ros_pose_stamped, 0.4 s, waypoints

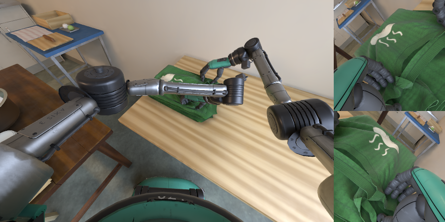R 649 -193 865, -1 15 -99, 31 94 14, 36, tips 15 21 124, 21 72 125, 4 73 125, -13 73 122, -28 75 110. L 480 -98 866, 12 2 -99, -72 -69 -10, 39, tips 15 -20 124, 21 -74 125, 4 -74 126, -13 -75 122, -28 -77 109. Base. Head 3 46. Camera 142 4 1265, 58 4 -81, 5 -100 -1
right_pose: {position: {x: 0.6489, y: -0.1933, z: 0.8651}, orientation: {x: -0.158, y: -0.985, z: -0.072, w: 0.018}}
right_gripper: {position: 0.0364}
right_thumb: {thumb_x: 0.0153, thumb_y: 0.0211, thumb_z: 0.1242}
right_index: {index_x: 0.0211, index_y: 0.0725, index_z: 0.1251}
right_middle: {middle_x: 0.0041, middle_y: 0.0725, middle_z: 0.1251}
right_ring: {ring_x: -0.0128, ring_y: 0.0726, ring_z: 0.1219}
right_little: {little_x: -0.0276, little_y: 0.0748, little_z: 0.1096}
left_pose: {position: {x: 0.4797, y: -0.0982, z: 0.8664}, orientation: {x: -0.917, y: 0.393, z: -0.053, w: 0.034}}
left_gripper: {position: 0.0389}
left_thumb: {thumb_x: 0.0146, thumb_y: -0.0200, thumb_z: 0.1245}
left_index: {index_x: 0.0214, index_y: -0.0736, index_z: 0.1251}
left_middle: {middle_x: 0.0037, middle_y: -0.0742, middle_z: 0.1255}
left_ring: {ring_x: -0.0127, ring_y: -0.0750, ring_z: 0.1219}
left_little: {little_x: -0.0277, little_y: -0.0766, little_z: 0.1092}
base: {forward: 0.0000, left: 0.0000, turn_left: 0.000}
head: {pan: 0.051, tilt: 0.798}

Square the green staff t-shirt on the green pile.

right_pose: {position: {x: 0.6490, y: -0.1934, z: 0.8650}, orientation: {x: -0.158, y: -0.985, z: -0.072, w: 0.018}}
right_gripper: {position: 0.0271}
right_thumb: {thumb_x: 0.0153, thumb_y: 0.0261, thumb_z: 0.1242}
right_index: {index_x: 0.0211, index_y: 0.0685, index_z: 0.1251}
right_middle: {middle_x: 0.0041, middle_y: 0.0676, middle_z: 0.1251}
right_ring: {ring_x: -0.0128, ring_y: 0.0656, ring_z: 0.1220}
right_little: {little_x: -0.0276, little_y: 0.0708, little_z: 0.1096}
left_pose: {position: {x: 0.4800, y: -0.0982, z: 0.8666}, orientation: {x: -0.915, y: 0.398, z: -0.053, w: 0.034}}
left_gripper: {position: 0.0274}
left_thumb: {thumb_x: 0.0146, thumb_y: -0.0260, thumb_z: 0.1245}
left_index: {index_x: 0.0214, index_y: -0.0696, index_z: 0.1251}
left_middle: {middle_x: 0.0037, middle_y: -0.0672, middle_z: 0.1256}
left_ring: {ring_x: -0.0127, ring_y: -0.0679, ring_z: 0.1220}
left_little: {little_x: -0.0278, little_y: -0.0716, little_z: 0.1092}
base: {forward: -0.0002, left: -0.0005, turn_left: 0.000}
